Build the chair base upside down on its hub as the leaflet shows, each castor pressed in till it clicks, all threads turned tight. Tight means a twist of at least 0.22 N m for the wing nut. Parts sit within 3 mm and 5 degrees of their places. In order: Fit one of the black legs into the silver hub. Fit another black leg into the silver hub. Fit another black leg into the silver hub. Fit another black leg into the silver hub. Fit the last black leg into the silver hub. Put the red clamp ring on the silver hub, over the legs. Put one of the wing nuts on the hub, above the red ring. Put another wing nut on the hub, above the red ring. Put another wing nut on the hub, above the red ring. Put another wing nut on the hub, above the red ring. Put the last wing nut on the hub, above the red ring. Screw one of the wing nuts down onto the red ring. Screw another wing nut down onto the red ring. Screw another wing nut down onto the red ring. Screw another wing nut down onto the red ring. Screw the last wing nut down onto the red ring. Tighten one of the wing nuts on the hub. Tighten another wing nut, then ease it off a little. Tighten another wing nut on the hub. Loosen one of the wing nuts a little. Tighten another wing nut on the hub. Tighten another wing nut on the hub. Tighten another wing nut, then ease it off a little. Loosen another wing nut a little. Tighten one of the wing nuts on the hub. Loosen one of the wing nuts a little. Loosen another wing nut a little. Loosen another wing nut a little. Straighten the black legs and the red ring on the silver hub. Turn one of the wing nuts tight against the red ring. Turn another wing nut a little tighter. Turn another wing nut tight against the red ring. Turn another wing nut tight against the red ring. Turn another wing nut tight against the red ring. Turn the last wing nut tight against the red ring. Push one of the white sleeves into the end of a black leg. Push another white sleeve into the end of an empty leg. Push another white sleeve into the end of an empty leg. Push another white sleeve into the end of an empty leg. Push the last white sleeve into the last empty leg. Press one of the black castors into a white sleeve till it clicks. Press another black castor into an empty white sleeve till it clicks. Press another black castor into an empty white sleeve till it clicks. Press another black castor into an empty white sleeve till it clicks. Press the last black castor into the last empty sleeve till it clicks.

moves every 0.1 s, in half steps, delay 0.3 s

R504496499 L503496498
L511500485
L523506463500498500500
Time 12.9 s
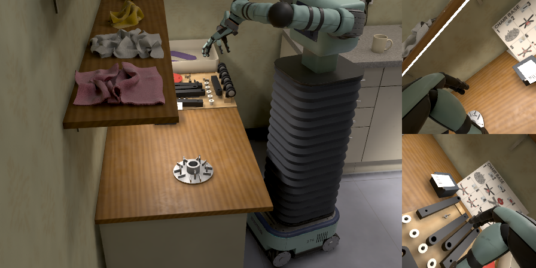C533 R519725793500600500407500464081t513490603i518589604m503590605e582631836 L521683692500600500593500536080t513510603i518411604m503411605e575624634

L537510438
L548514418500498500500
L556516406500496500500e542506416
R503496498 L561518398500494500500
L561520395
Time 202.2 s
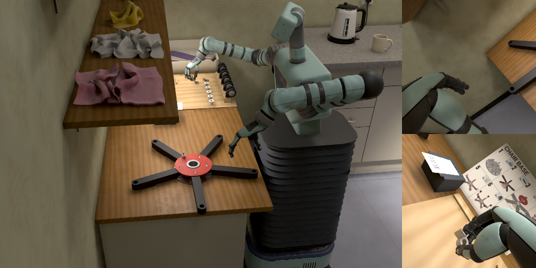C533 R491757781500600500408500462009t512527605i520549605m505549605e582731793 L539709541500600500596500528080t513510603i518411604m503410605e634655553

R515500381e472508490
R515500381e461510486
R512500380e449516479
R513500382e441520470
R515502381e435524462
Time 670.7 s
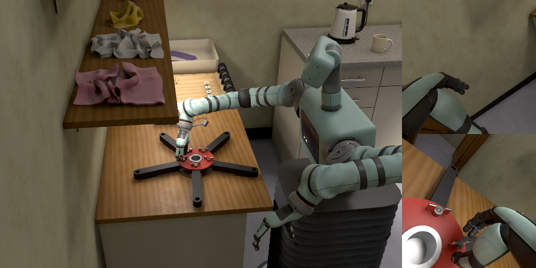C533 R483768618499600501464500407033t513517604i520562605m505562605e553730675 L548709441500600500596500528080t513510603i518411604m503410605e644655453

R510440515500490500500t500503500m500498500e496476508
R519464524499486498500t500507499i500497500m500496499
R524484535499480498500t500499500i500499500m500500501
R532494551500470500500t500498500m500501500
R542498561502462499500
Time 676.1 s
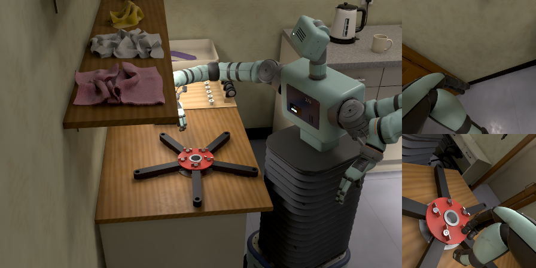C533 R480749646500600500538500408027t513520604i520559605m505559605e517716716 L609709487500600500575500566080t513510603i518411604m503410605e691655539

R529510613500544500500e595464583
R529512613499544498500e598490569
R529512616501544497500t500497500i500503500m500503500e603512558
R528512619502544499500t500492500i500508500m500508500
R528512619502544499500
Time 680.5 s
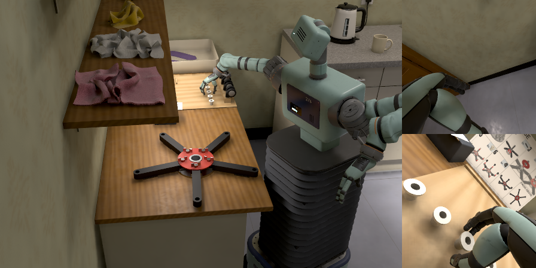C533 R513780786500600500401500490042t513512604i520567605m506567605e595726750 L609709488500600500575500566080t513510603i518411604m503410605e691655538

Rt500506500i500495500m500495500
Rm500495500
Rt500504500i500496500m500495500
Rt500504500i500496500m500495500
Ri500496500m500495500
Rt500504500i500496500m500495500
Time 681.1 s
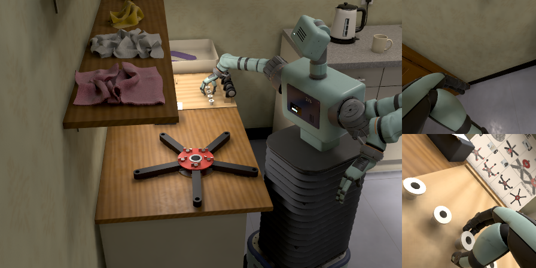C533 R513780786500600501401500490034t513516604i520563605m505562605e594726750 L609709488500600500575500566080t513510603i518411604m503410605e691655538

Rt500504500i500496500m500495500
Rt500504500i500496500m500495500
Rt500504500i500496500m500495500
Rt500504500i500496500m500494500
Rt500504500i500496500m500494500
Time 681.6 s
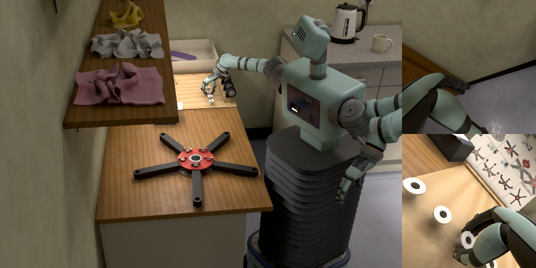C533 R513780786500600501401500490022t513521604i520557605m505555605e594726750 L609709488500600500575500566080t513510603i518411604m503410605e691655538

Rt499500500i500495500m500499499
Rt500502500i500499500m500498499
Rt501507498i499499499m500496498
Rt501511497i499497499m500495498
R502496499t501508498i499497499
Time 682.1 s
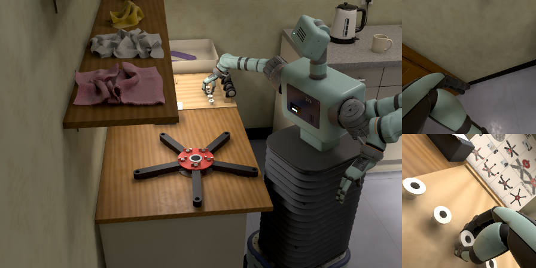C533 R513780786500600501401500490014t513524605i520552606m506549606e594726750 L609709488500600500575500566080t513510603i518411604m503410605e691655538

R502494499
R502490499
R502486499m499496498
R502480499
R501472497
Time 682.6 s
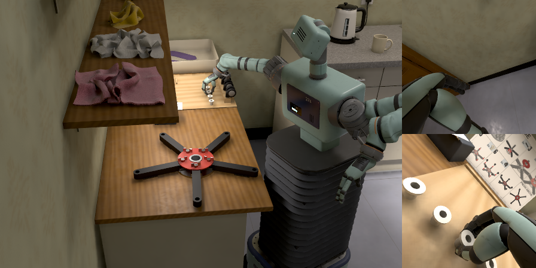C533 R513780787500600501401500490012t513526604i520552605m506549605e594726750 L609709488500600500575500566080t513510603i518411604m503410605e690655538

R501468497
R502478499
hold
hold
hold
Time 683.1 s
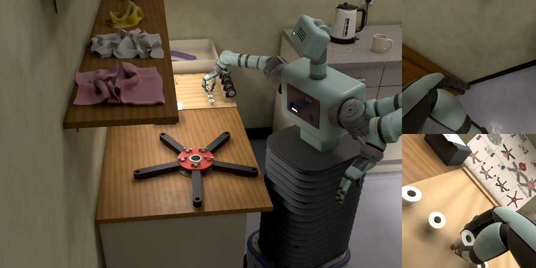C533 R513775786500600501401500490012t513526604i520552605m505548605e596723751 L609709488500600500575500566080t513510603i518411604m503410605e691655538

Re494522495
R500496500e489554481
Re475576471
Rt500508498i500496499e463580464
Rt500509497i500495498e452574462
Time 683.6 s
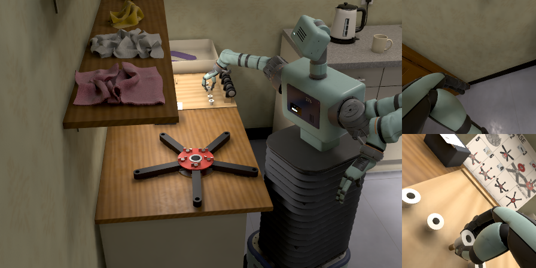C533 R513774786500600501401500489011t513526604i520552605m505548605e596724750 L609709488500600500575500566080t513510603i518411604m503410605e691655538

Rt500510497m500496498e441566460
Rt501509497e432558457
Re422548457
R500498500501500497500e434530468
Re465510485
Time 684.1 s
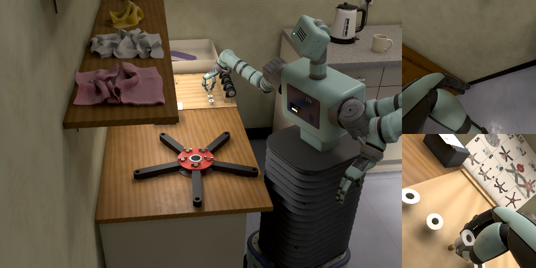C533 R513774786499600500401499489010t512527604i520552605m505548605e585745740 L609709488500600500575500566080t513510603i518411604m503410605e690655538

hold
Rt501505499i499496499m500497500
hold
R502494499m500497499
R501474497
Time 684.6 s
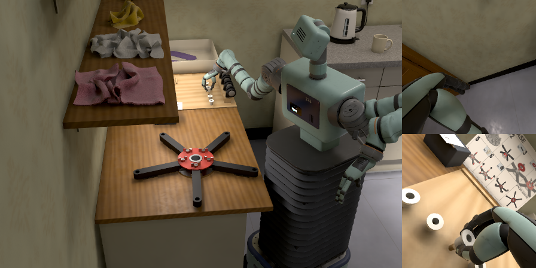C533 R513774786500600500401500489010t513527604i520552605m505548605e572751733 L609709488500600500575500566080t513510603i518411604m503410605e691655538

R498450494
R491432477
R483424454498500501500t501507498
R473428429t501508498e504500502
R464440408t501509497i499495498m500497498e499506496
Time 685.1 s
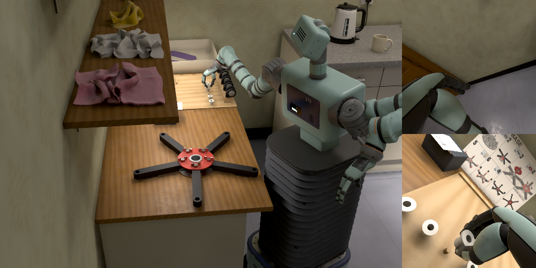C533 R512767785501600501401501490011t513526604i520552605m505548605e573750735 L609709488500600500575500566080t513510603i518411604m503410605e691655538

R459458397497500502500t501510497m500496498e499512488
R457476391e496516483
R456488390497498502500e488520479
R455494388498498504500e481522476
R455498388e477520474
